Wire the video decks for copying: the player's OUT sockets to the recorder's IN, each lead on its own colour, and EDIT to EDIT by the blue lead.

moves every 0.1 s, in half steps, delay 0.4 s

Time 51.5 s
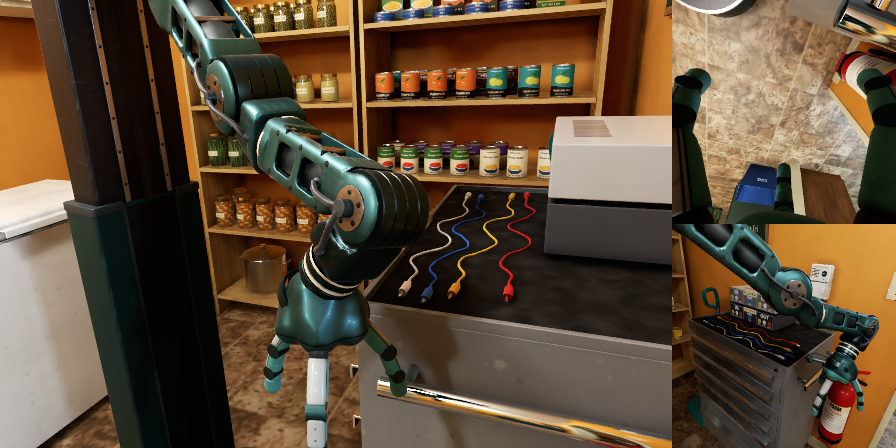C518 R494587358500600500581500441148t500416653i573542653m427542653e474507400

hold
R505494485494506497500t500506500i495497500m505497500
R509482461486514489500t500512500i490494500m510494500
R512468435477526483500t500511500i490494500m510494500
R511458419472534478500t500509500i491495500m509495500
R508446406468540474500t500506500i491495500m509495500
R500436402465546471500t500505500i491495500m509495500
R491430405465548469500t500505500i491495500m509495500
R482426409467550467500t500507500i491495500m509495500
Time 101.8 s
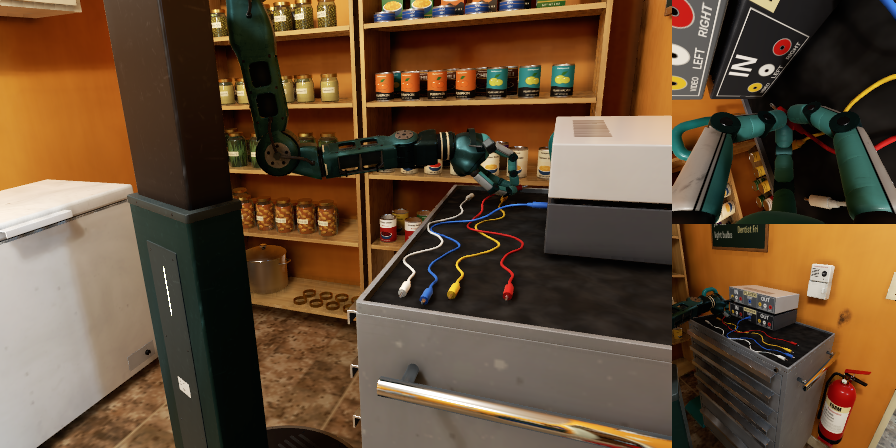C518 R589565504578562498439577518004t500494647i512507651m489506651e467541505

R522500482506516511500
R514500488503508505500
hold
hold
hold
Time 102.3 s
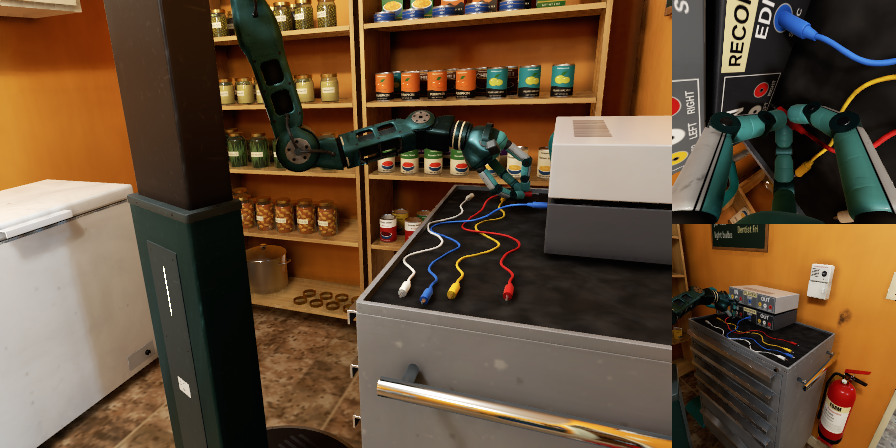C518 R592566496565574484438564545004t500494647i512507651m489506651e477540506

hold
hold
hold
R504500499500504500500
R509500498498506498500
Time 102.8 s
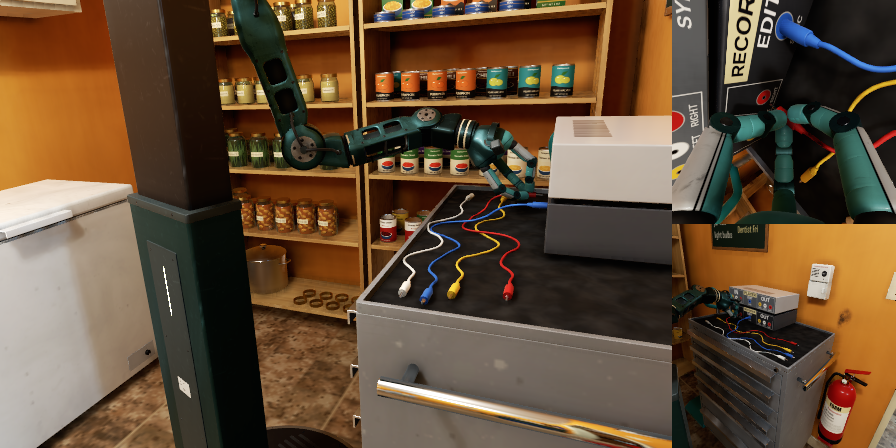C518 R593566494564575484438563547004t500494647i512507651m489506651e480539506

R511498496
R509500496
R507500497
R507500497
R507498497
R507500497
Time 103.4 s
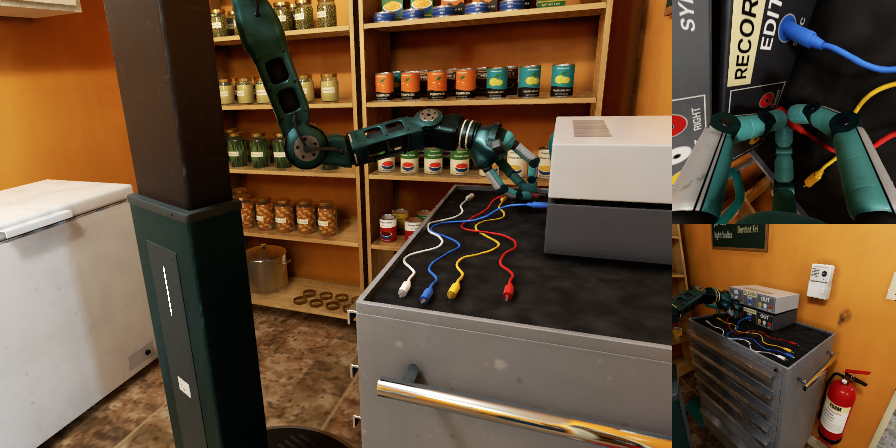C518 R595566494564574481440564548004t500494647i512507651m489506651e482539507

R504500499
hold
hold
hold
hold
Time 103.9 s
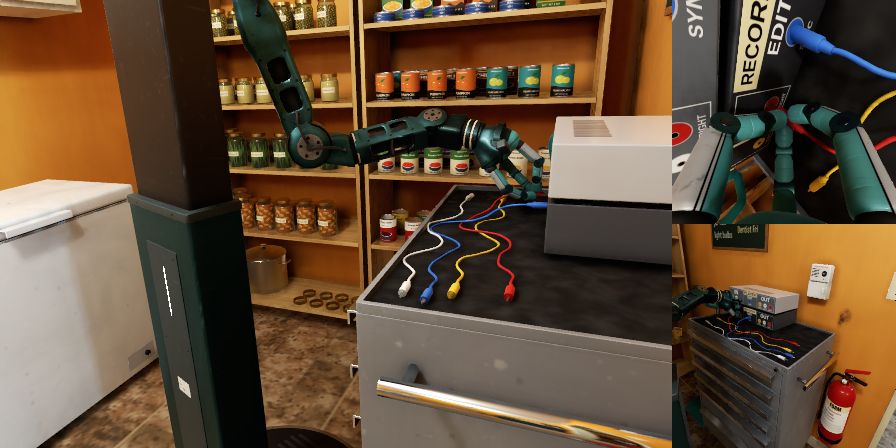C518 R597566493564574481440564548004t500494647i512507651m489506651e483538506

hold
R502500498
R504500499t500508495i478487485m521488485
R507500497t500518487i467481471m532481471
R509500496t500519485i465480466m535480466
R511500494t500514489m534480467
R514500492i466480468
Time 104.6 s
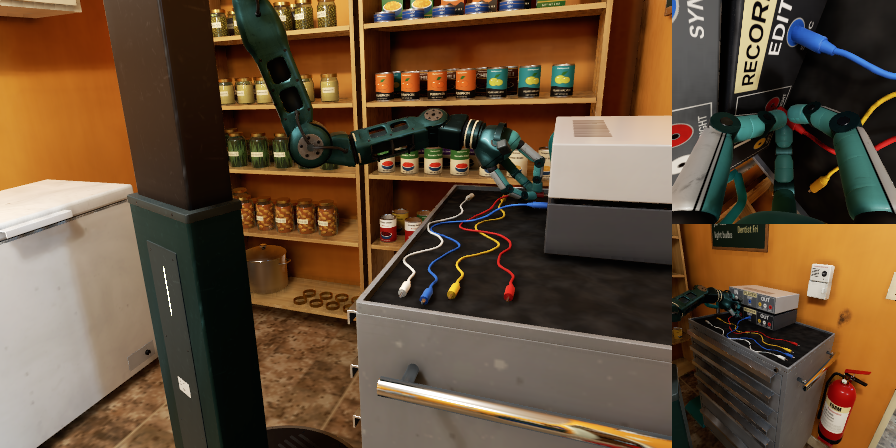C518 R597566493564574481440564548004t500494647i511507651m489506651e484538506

R514500490
R516498491
R518498489
R520500490
hold
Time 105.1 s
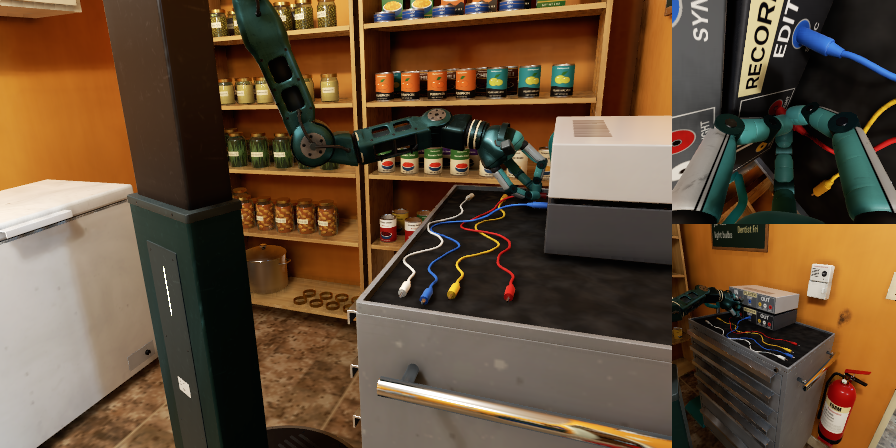C518 R598566492564574482440564548000t500501643i510506650m490506650e485538506

R514500492
hold
hold
R507500497t500510492i469482472m532482471
R500498500t500499500i481489487m519489486
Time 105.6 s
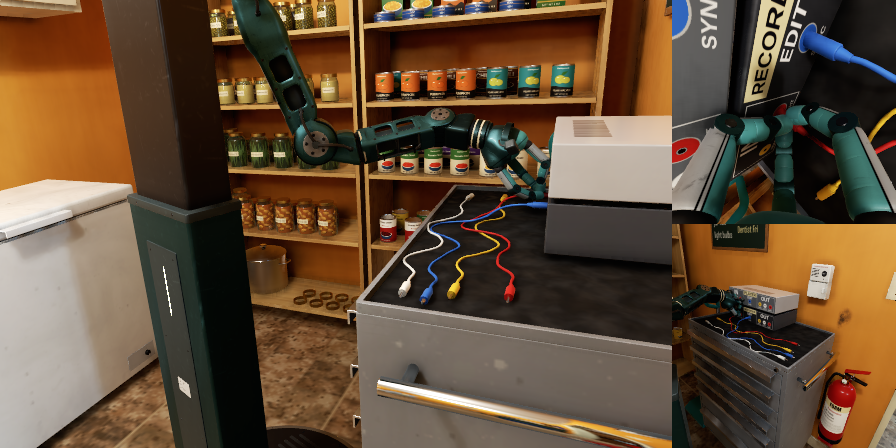C518 R600566492564575482440564548000t500501643i510506650m490506650e487537506

R491498504t500487507i498499499m502499499
R480494508t500482509i505503503m495503502
R471486511499496494500t500485508i506503503m494503503
R467478514496488487500t500490504i508505503m492504503
R464474518490476478500t500494501i507504501m494504501
R462476517487466473500i504502500
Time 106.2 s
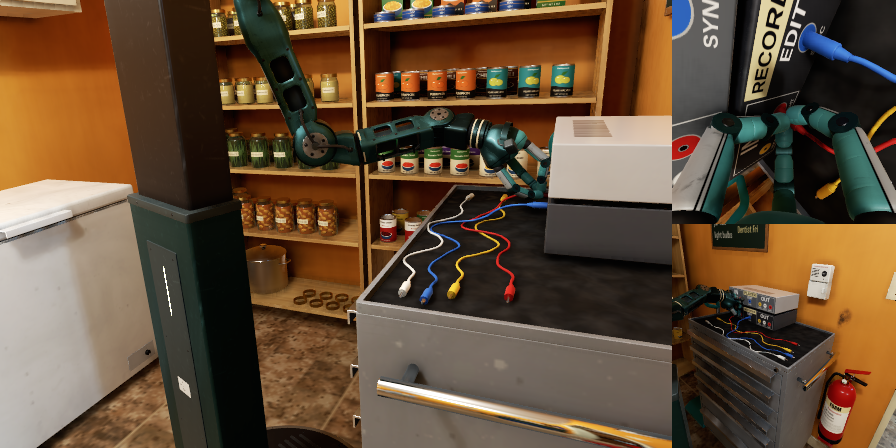C518 R599565492564574481440564548003t500495647i510506650m490506651e486538506

R458482519485458473500
R456484520480452474500
R453492524479446480500
R454496526481444484500
R458498527481442490500m501500500
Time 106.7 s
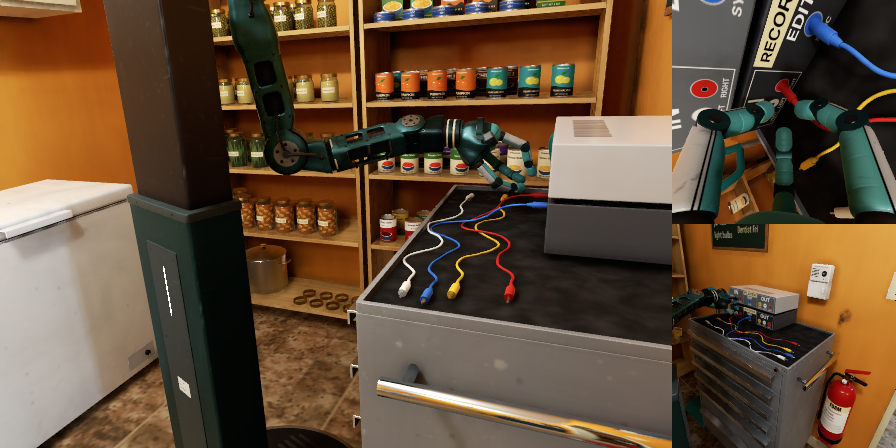C518 R591559497578561490444577531026t500479653i519511653m482511653e472541505

R463500526481442494500
R467508526480442500500
R469510525479442504500
R473510523478444508500
R478512522479444512500
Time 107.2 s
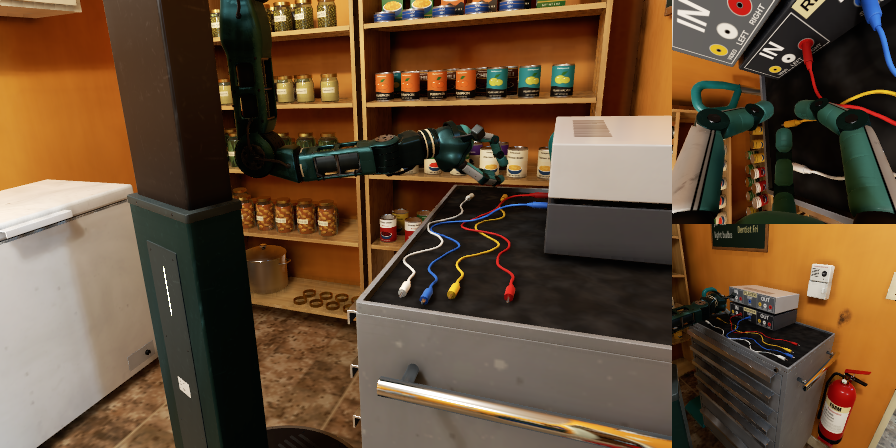C518 R579557504584550521451586490026t500479653i519511653m481511653e458542505

R484514521481444515500
R488516520483444517500
R492518519484450519500
R495520517488458522500
R499520516494470521500
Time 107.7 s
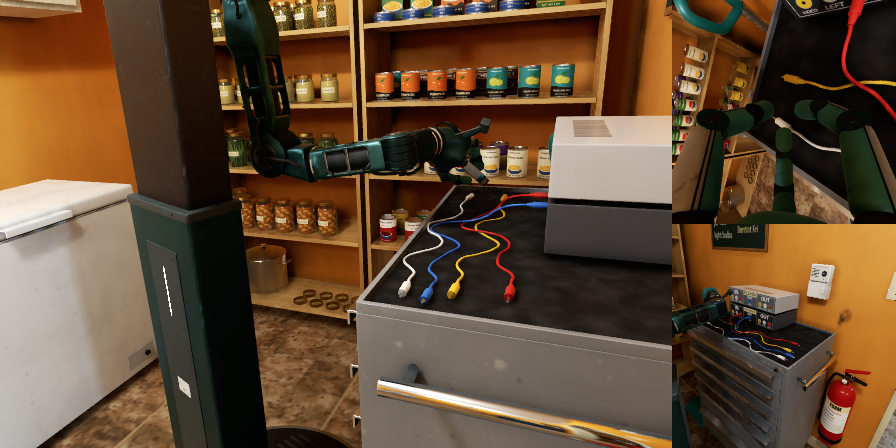C518 R571561511562562549461578451026t500479653i519511653m482511653e466541502

R502518513499480516500
R500512508500490510500
hold
R500500500
hold
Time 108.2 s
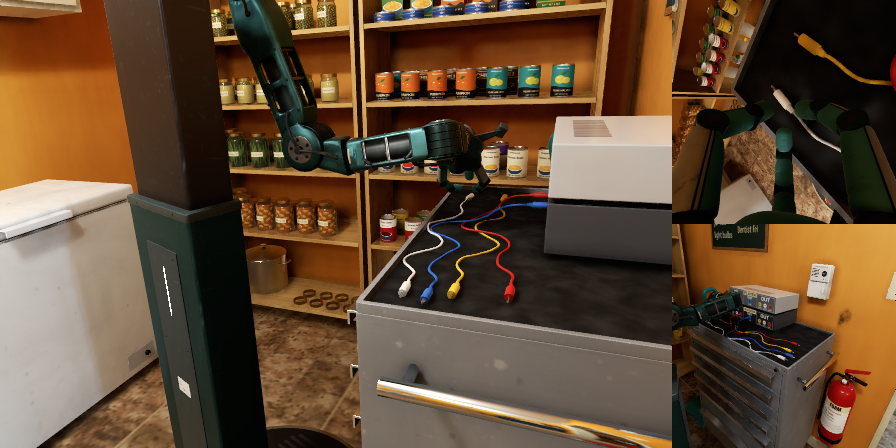C518 R569566516529575559470566431026t500479653i519511653m482511653e484538494

R502502502
R506508511
R510516522502502500500
R511520527
R511520527500502498500
R508518520
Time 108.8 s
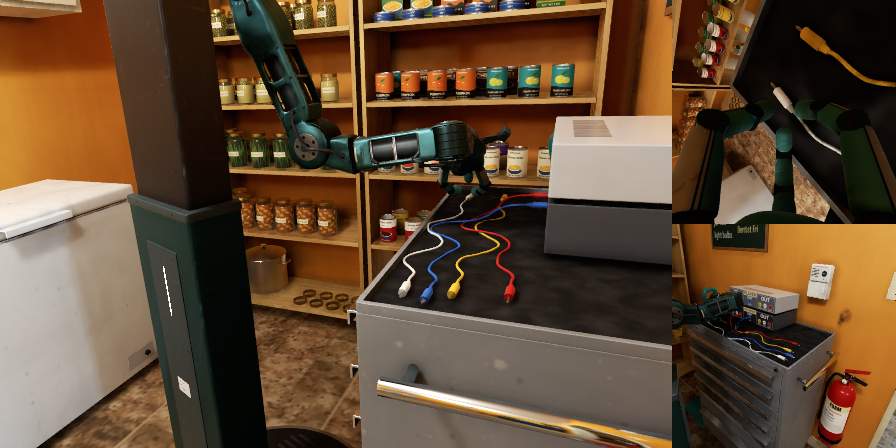C518 R569567516525576560470565430026t500479653i519511653m482511653e487536493

R504516511t500503500i497498500m503498500
R501514504500502500500t500505500i492495500m505497500
R500512502500504500500t500505500i496497500
R500512502500508500500t500505500i496498500m504498500
R500514502500510502500t500505500i501500500m499501501
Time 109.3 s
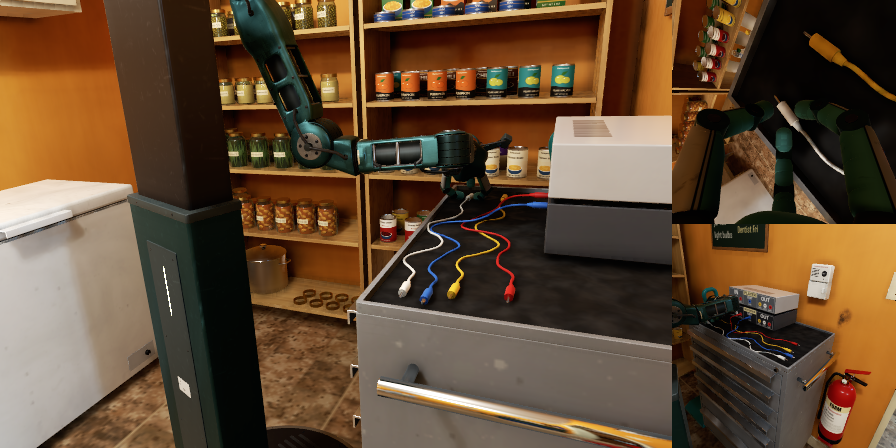C518 R571572522526575560470566431026t500479653i519511653m482511653e488536495

R500516502500512502500t500502499i498499499m501499499
R498518502500512502500t500504497i493496497m506497497
Rt500507495i489493494m511494494
R500514502t500509495i486492492m513492493
R500508502t500506497
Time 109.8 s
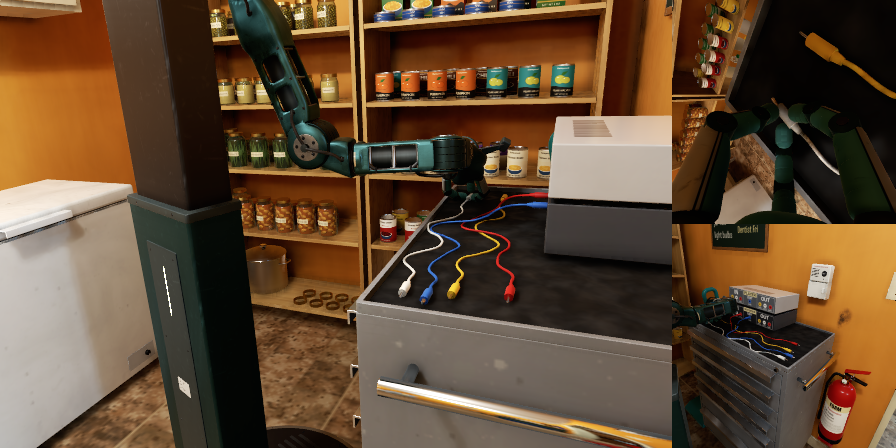C518 R572574523530575559467566433012t500486653i512507652m488507652e486537496

R500500502
Rt500501500
hold
Rm513493493
hold
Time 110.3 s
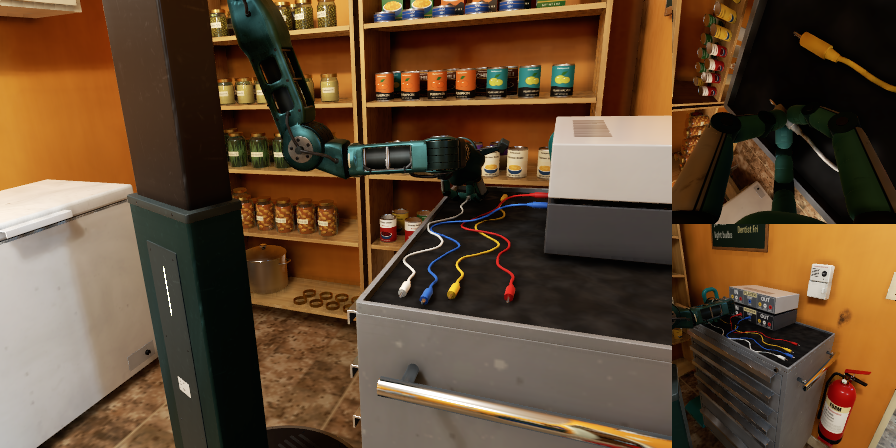C518 R572574523533575558463566435004t500495648i511506651m489507650e484538497

R500498500
R500484500499504494500
R500470500498508487500
R500468498499516482500i486493492
R501472496502524478500i486493492m514493492
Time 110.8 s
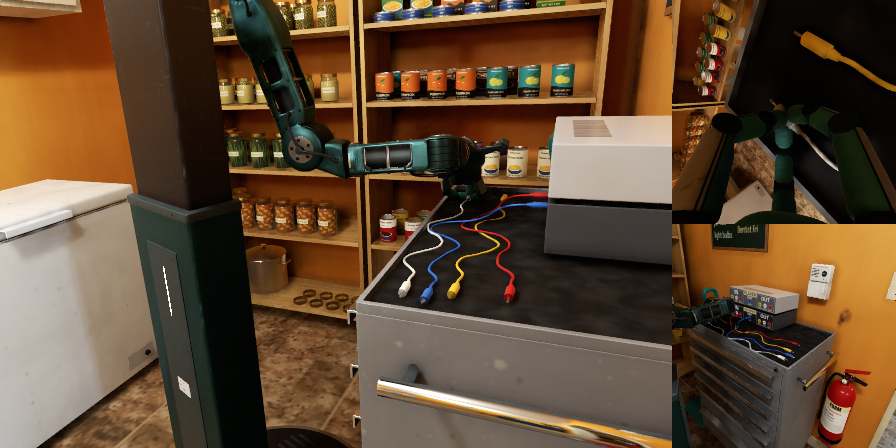C518 R572574523532575558463566435004t500495648i511506651m489506651e483538497

R505478495504534476500i486493492m514493492
R510482492506540477500i486493492m514493492
R512486490506542479500i486493492m514493493
R514490488504544480500i486493492m514493493
R517494487503544484500i486493492m514493493
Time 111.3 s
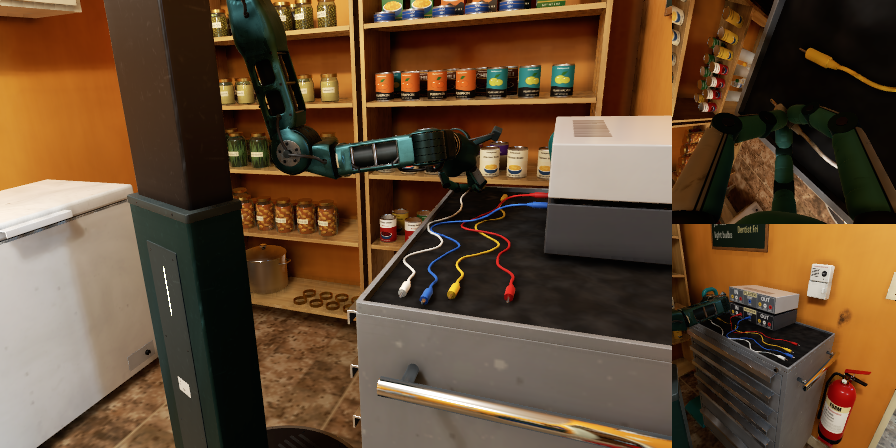C518 R572568522547571553464570438004t500495648i511506651m489507651e475540500

R519496483500546488500t500501499m512493492
R524498482500548492500
R526500482497548495500
R528504483496548501500m512493493
R530504481495548505500
